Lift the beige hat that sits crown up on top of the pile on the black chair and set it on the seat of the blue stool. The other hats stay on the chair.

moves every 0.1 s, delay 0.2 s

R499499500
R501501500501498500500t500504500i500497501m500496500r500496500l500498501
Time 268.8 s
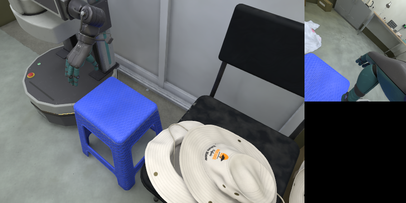C552 R434656407501600500439501421093t515490622i521603619m504605623r487605619l472601598e428607447

R505503500503494500500t500507500i500494502m500493500r500493500l500495503
R509506500504490500500t500510500i500491503m500490500r500490500l500493504
R514509501506486499500t500511500i500490503m500489500r500490500l500494503
R516510502507484499500t500511500i500489502m500489500r500489500l501493503
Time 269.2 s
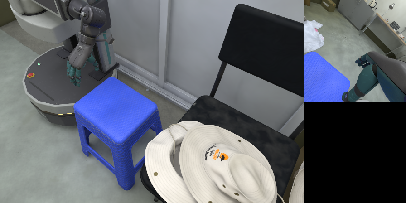C552 R435657407500600503444502417089t515495622i521599620m504600623r488600620l472598600e428607447

R517510501507483499500t500511500i500489501m500489500r500489500l501492503
R517510501506483499500t500510500i500489501m500489500r500489500l501491503
R518510501505482499500t500507500i500490500m500489500r500489500l500490503
R518509501504482498500t500506500i500489500m500489500r500489500l500491502
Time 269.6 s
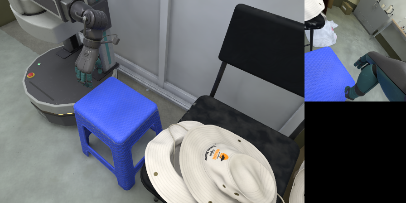C552 R442662408499599512464511407063t515508622i521586623m504586623r488587620l472589604e430609446

R518508500504482498500t500505500m500495500r500495500l500491502
R518508499503482498500t500506500i500497500m500495500r500495500l500497501
R519509499503482498500t500507500i500498500l500498500
R519508499502482497500t500500499i500497500l500498500
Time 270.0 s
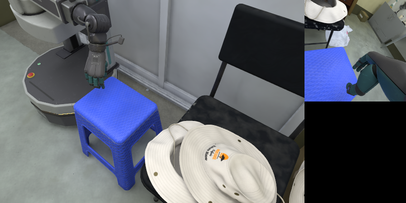C552 R450666408496598517490517402044t515516622i521574623m504576623r488576620l472578607e432611444

R520508498501482496500t501511497i500490499m500494499
R521507497500482496500t500498500i500499500m500499500
R521507497499482496500t500501501i500502500
R521507496498482496500t499498501l501498500
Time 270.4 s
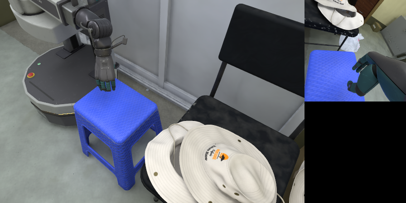C552 R459670408495598518517519403031t516524621i521568623m504571623r488573620l472576607e434614441

R522506495497483495500
R523506493495483495500t500501500m500501500
R523506492494483494500l500499500
R524505490493484494500
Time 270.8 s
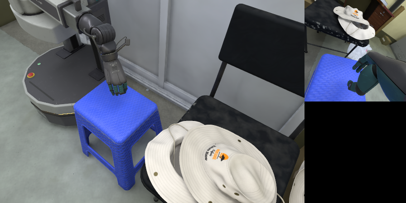C552 R469673406496599513542514410035t515522622i521572623m504572623r488573620l473574607e436617439

R525505488492485493500
R526504486491486493500
R526504485490487492500
R526503483488488492500
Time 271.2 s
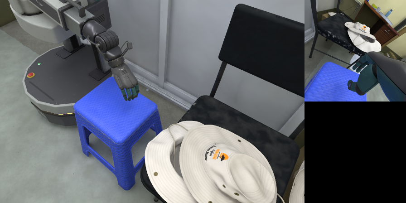C552 R480675401502600502563501422035t515523622i521572623m504573623r488573620l473573607e439622436

R527502480487490491500
R527502478486492490500
R525501477485494489500
R524499476485496488500
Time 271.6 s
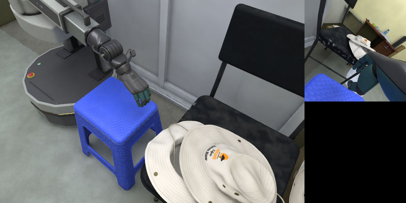C552 R492676392513598486573481435035t515523622i521572623m504573623r488573620l473573607e443628432

R523498475486498487500
R521497476486499487500
R519497478485499487500
R517497479485500487500
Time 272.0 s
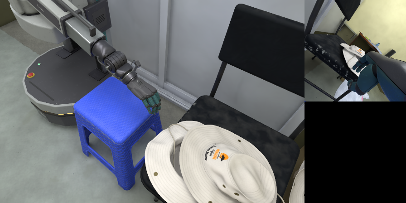C552 R503676381530590467572456445035t515523622i521572623m504573623r488573620l473573607e447637427

R515497480485500487500
R513495482485500488500
R511495484485500488500
R509495485485500488500
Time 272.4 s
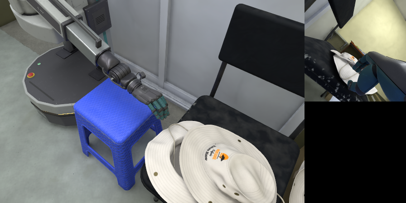C552 R511674372544574450562434458035t515523622i521572623m504573623r488573620l473573607e450647423

R507496487485500488500
R504496489487501489500
R502497492488501491500
R501497495491501493500
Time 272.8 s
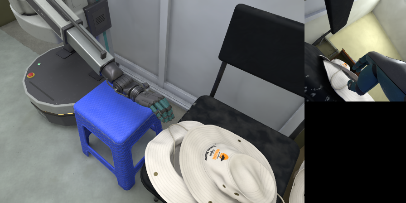C552 R515672366555554436550417473035t515523622i521572623m504573623r488573620l473573607e453658419

R500498497493501495500
R499498498496500497500
hold
hold
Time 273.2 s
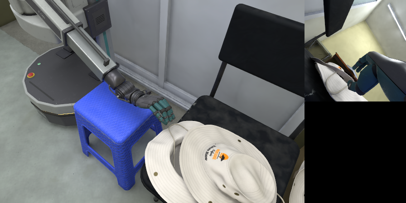C552 R516670363558540429542411484035t515523622i521572623m504573623r488573620l473573607e455665417

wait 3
R499498499
hold
hold
R500499499
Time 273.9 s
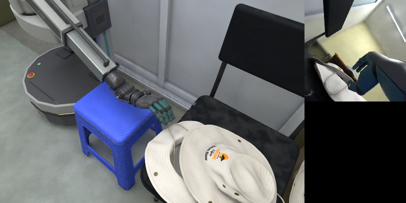C552 R516670363558540429542410484035t515523622i521572623m504573623r488573620l473573607e455666417

R504498496
R509497491
R514497485499501499500
R518497481
R521498480
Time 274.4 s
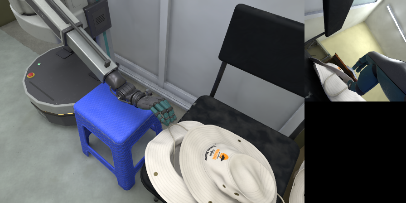C552 R518669361558540429542410484035t515523622i521572623m504573623r488573620l473573607e457665415

R521498480
R519498481
R517498484
R514499487
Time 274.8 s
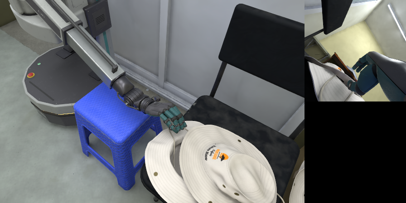C552 R526669353558539428541410484035t515523622i521572623m504573623r488573620l473573607e466666407

R511499489
R508499492
R505499494
R502499497
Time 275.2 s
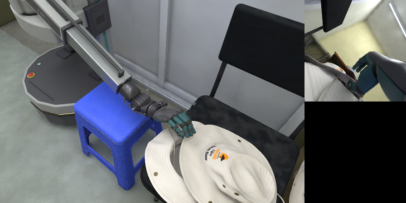C552 R533669347558539428541410484035t515523622i521572623m504573623r488573620l473573607e472666401

hold
hold
Rt500502500i500499500m500498500r500497500l500494501
Rt500505500i500496500m500495500r500494500l500491501
Rt500505500m500495500r500494500l500493500
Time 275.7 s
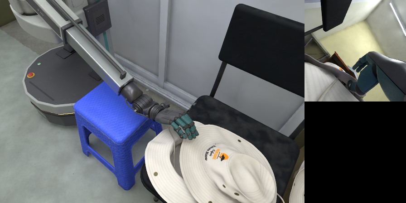C552 R534669345558539428541410484035t515523622i521572623m504573623r488573620l473573607e474666400

Rt500505500i500496500m500495500r500494500l500500499
Rt500504500i500496500m500495500r500494500l500502500
Rt500504500i500496500m500495500r500494500l500498500
Rt500505500i500496500m500495500r500494500l500503500
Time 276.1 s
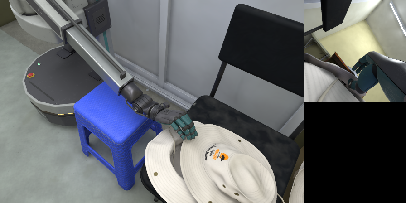C552 R534669345558539428541410484025t515527622i521568623m504568623r488567620l473566608e474666400

Rt500505500i500495500m500495500r500494500
Rt500505500i500495499m500495500r500494500l500501500
Rt500504500i500495499m500495500r500494500l500502500
Rt500504500m500495500r500494500
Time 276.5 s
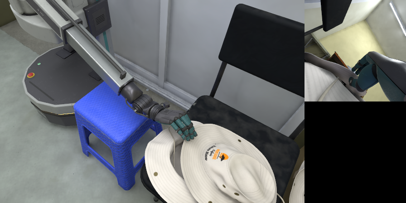C552 R534669345558539428541410484015t515533622i521563623m504561623r488559620l473569608e474666400

Rt500504500i500499500m500495500r500494500
Rt500505500m500495500r500494499
Rt500505500m500495500
Rt500505500i500497500m500495500l500504500
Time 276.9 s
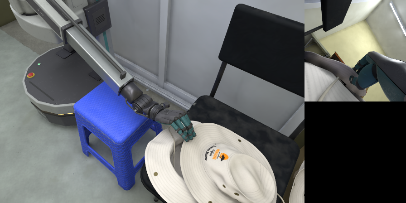C552 R534669345558539428541410484005t515537622i521559622m504555623r487552620l473570608e474666400

Rt500506500i500495499m500495500l500505500
Rt500507499m500495499r500499500
Rt500503499i500495499
Rt500503498
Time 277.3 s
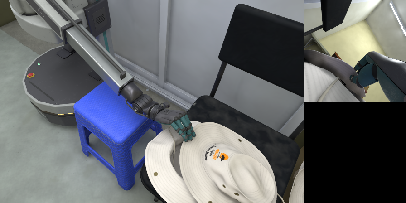C552 R534669345558539428541410484000t515539623i521557622m504552624r487548619l472573608e474666400

Ri500495499
Ri500495498
Ri500495498
hold
Ri499499500
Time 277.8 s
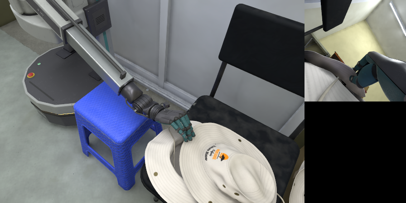C552 R534669345558539428541410484000t515538624i522554621m503551624r487548619l472575608e474666400

Ri499506502
hold
Ri500501500
Rt500504499i500496499
Ri500497499
Ri500502501
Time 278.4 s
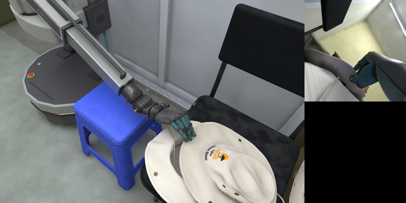C552 R534669345558539428541410484000t515538623i521557622m504550624r487548619l472575608e474666400

Ri500499500
Ri500496499
hold
Ri500495499
Ri500495499
hold
Rt500505498i500499500
Rt502518493i499493498m501493497
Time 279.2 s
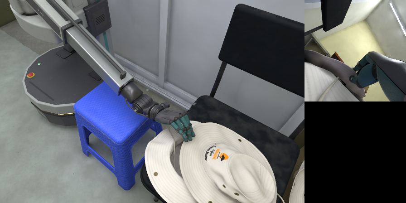C552 R534669345558539428541410484000t515537624i522553621m504550624r487548619l472575608e474666400

Rt504530485i498486495m501490495l501499500
Rt505538478i498482492m502487493
R499498500l500498500
R498494501500499498500i499482492l500498500
R497489502500499495500l500497500
R495483503500498491500l500497500
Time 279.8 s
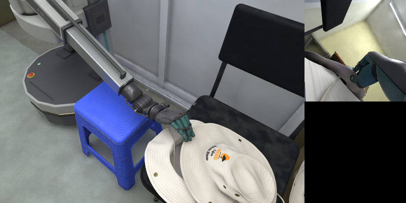C552 R534668345558539428541410484000t514540623i521553621m502549624r487548619l472573608e474666400

R494479503500497488500l500497500
R493477503500497488500l500497500
R494478504500497488500i497482491
R496485503l500497500
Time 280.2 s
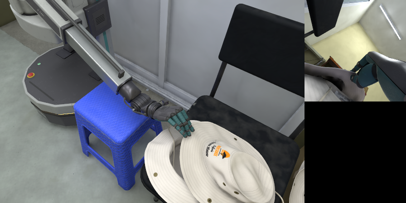C552 R533661347565530430529405485000t514540622i522552620m502549624r487548619l472570608e472665400

hold
R499498500499500499500l501498500
hold
Rl500499500
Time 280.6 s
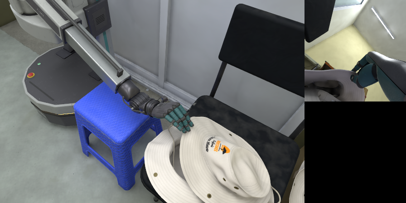C552 R532656348569525432521403486000t514541622i522553620m502549624r487548619l472567608e471663400

Rl500499500
hold
Rl500499500
Rl500499500
R499498500
R499495500l500499500e501497500
R499491500
R499487500e501489500
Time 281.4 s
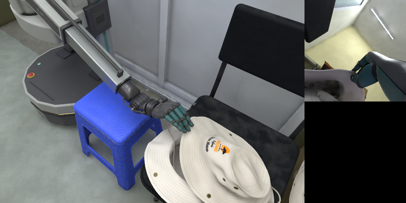C552 R532656348569524431521403487000t514541622i522553620m502549624r487547619l472565608e471664400

R499484500l500499500e501486500
R499480500e501482500
R499478500e501480500
R499474500l501499500e501476500
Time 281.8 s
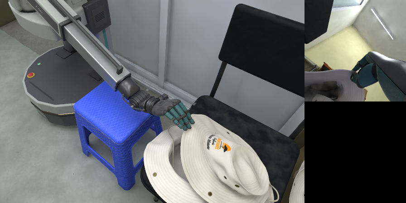C552 R532651348569524431521403487000t514541622i522553620m502549624r487547619l472564608e471659400

R499471500e501473500
R499469500e501472500
R499474500l500499500e501477500
R499480500e501482500
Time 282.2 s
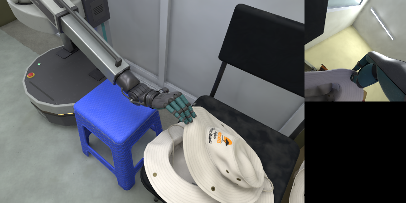C552 R532641348569524431521403487000t514541622i522553620m502549624r487547619l473563608e471649400

R499480500l500499500e501482500
R499477500l500499500e501479500
R499475500l500499500e501477500
R499475500l500498500e501477500
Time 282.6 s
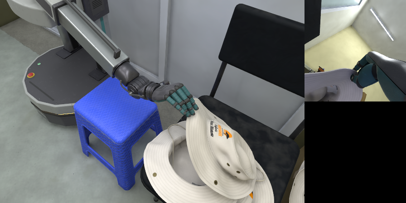C552 R532631348569524431521403487000t514541622i522553620m502549624r487547619l473562608e471639400

R498475500e501477500
R498478500e500480500
R499478499l500498500e501480499
R499476500e502478500
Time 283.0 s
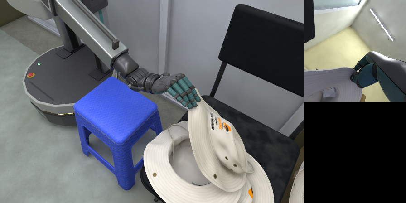C552 R532621348569524431521403487000t514541622i522553620m502549624r487548619l472560608e471629400

R499475500l500498500e501477500
R499475500l501498500e501477500
R499475500l501498500e501477500
R499475500e501477500
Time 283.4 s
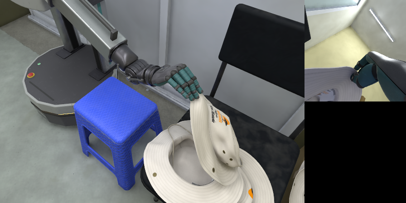C552 R532612348569524431521403487000t514541622i522553620m502549624r487548619l472558608e471620400

R499476500l500499500e501478500
R498476500l500499500e501478500
R498477500e501479500
R499477500l500499500e501479500
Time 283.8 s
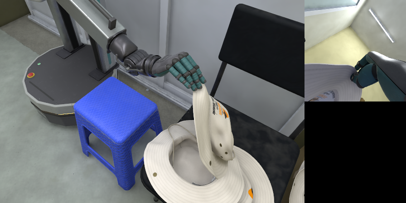C552 R532602348569524432521403487000t514541622i522553620m502549624r487548619l473556607e471610400

R499476500l500499500e501477499
R499475500l500499500e501477500
R499475499l500499500e501477499
R499475499l500499500e501477500
